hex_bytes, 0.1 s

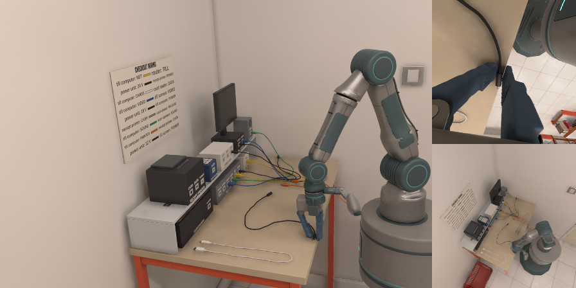R 292 768 1241, 6 100 -2, 93 -6 -37, 15. Base. Camera 1594, -2 31 95, 100 8 0

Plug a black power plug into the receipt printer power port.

800800800800800800DEA800800800
